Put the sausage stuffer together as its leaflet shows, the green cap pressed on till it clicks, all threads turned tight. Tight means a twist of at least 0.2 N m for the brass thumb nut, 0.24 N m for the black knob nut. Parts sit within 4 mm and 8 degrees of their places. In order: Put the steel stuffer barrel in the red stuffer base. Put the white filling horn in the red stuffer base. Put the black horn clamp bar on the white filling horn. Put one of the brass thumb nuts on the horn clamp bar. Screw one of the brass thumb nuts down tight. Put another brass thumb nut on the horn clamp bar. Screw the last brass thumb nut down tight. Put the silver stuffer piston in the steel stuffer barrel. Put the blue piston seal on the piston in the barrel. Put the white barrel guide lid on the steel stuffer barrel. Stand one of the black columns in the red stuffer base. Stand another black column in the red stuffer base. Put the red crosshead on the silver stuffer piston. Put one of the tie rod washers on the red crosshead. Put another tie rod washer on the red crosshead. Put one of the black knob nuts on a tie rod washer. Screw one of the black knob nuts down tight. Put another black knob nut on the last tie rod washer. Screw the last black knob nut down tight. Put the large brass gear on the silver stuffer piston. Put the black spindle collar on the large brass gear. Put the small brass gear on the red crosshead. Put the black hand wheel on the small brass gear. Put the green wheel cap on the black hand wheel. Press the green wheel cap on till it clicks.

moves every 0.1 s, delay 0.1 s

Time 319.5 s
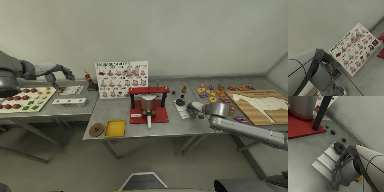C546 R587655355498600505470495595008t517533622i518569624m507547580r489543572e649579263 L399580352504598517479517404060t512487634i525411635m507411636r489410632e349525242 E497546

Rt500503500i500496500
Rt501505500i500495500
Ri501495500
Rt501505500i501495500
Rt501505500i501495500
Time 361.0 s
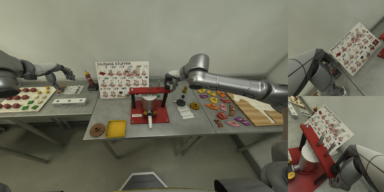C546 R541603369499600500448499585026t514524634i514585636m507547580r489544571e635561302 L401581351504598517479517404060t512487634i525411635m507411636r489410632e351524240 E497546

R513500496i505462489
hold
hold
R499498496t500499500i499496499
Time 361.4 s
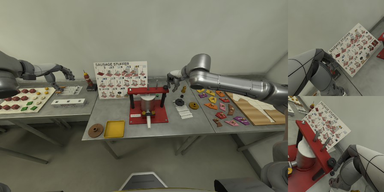C546 R542604369499600500451499587008t514524634i520549626m507547580r489544571e632561302 L399580351503598517479517404060t512487634i525411635m507411636r489410632e348524240 E497546

R506499502t499496500i495525508
R510501505i496530509
R511501504i497525506
R508501501i499521503
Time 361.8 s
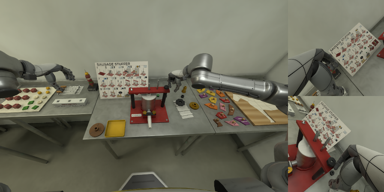C546 R547604371500600500451500587026t514521634i516579636m507547580r489544571e635560301 L399581352504598517479517404060t512487634i525411635m507411636r489410632e348525241 E497546

R504499500i500508500
Ri500501500
Ri500497500
hold
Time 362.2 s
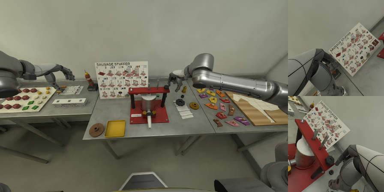C546 R547604371500600500451500587029t514520634i516583636m507547580r489544571e636560300 L399581352504598517479517404060t512487634i525411635m507411636r489410632e349525241 E497546

R502500499
hold
hold
hold
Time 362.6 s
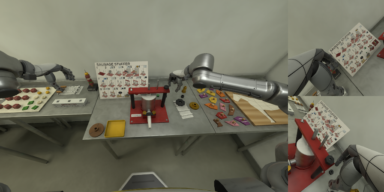C546 R548604371500600500451500587028t514520634i516582636m507547580r489544571e635560300 L399581352504598517479517404060t512487634i525411635m507411636r489410632e349525241 E497546

R496499503
R492499507
R489499507
R489499505
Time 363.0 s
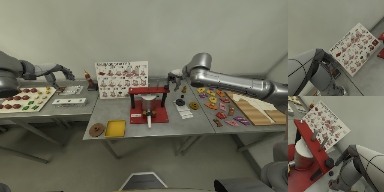C546 R544604373500600500451500587028t514520634i516582636m507547580r489544571e633561303 L399581352504598517479517404060t512487634i525411635m507411636r489410632e349525241 E497546

R488499502
R488498499
R488499496
R489499494
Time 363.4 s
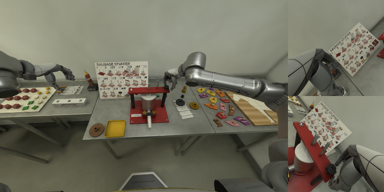C546 R539604373500600500451500587028t514520634i516582636m507547580r489544571e629563307 L399581352504598517479517404060t512487634i525411635m507411636r489410632e349525241 E497546

R488499493
R488500492
R493500494
hold
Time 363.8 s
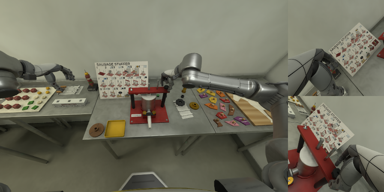C546 R535604371500600500451500587028t514520634i516582636m507547580r489544571e627564309 L399581352504598517479517404060t512487634i525411635m507411636r489410632e349525241 E497546

R500499499
hold
Rt500501500i500498500
R502499499
Rt501509499i501491499m500500499r500500499
R505499494t500501500i500498500m500500501r500499500
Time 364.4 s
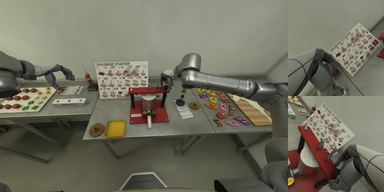C546 R535604371500600500451500587026t514521634i516580636m507547580r489544571e627564309 L399581352504598517479517404060t512487634i525411635m507411636r489410632e349525241 E497546

R507499488t500502500i500498500m500500501r500499500e508495493
R507499487t501512497i501487497m500500499r500500498
R507499489t500501500i499498500m501500500r500501500
R506500493t499497501i499495500m500500501
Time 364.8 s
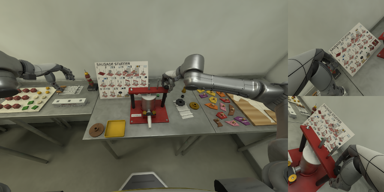C546 R536603367500600500450499587017t515530633i517580636m507547579r489543570e630562306 L399580352504598517479517404060t512487634i525411635m507411636r489410632e349524241 E497546

R506500497i499495499m500500501
R507500499i499492499
R508500501i499490498
R509500502i499488498
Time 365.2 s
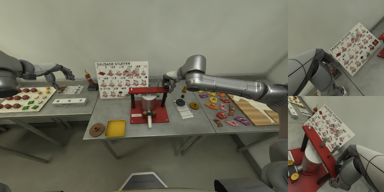C546 R537603367499600500450499586025t514524634i517584636m507547580r489544571e632562305 L400580352504598517479517404060t512487634i525411635m507411636r489410632e349525241 E497546

R510500502500502499500i499487498
R512500503i498486498
R513500503i498485498
R513501503i498484497
